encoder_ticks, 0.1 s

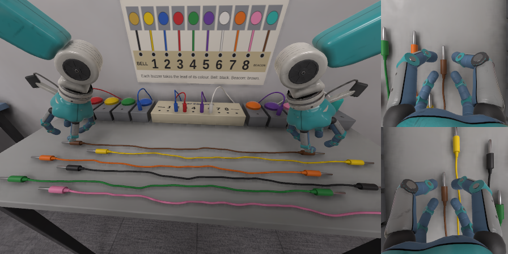R joints 84 46 -107 97 78 -87 -58, 432 -321 49, -5 -55 -83, -65 65 -39, 34, tips 0 -24 123, 23 0 123, 0 24 123, -24 0 123. L joints 94 42 -123 92 83 -73 -69, 474 342 52, 3 57 -82, 75 53 39, 34, tips 0 24 123, 24 0 123, 0 -24 123, -24 0 123. Torso joints 431. Base. Head 0 35. Camera 165 0 280, 82 0 -57, 0 -100 0
2999,2572,835,3156,2932,1053,1387,34,0,-24,123,23,0,123,0,24,123,-24,0,123,3121,2525,643,3093,2991,1217,1265,34,0,24,123,24,0,123,0,-24,123,-24,0,123,431,0,0,2048,2049,2446

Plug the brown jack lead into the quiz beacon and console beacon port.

2996,2569,833,3153,2927,1056,1384,34,0,-24,124,24,0,123,0,25,123,-24,0,123,3116,2522,643,3089,2989,1220,1266,34,0,24,123,24,0,123,0,-24,123,-24,0,123,431,0,0,2048,2049,2445
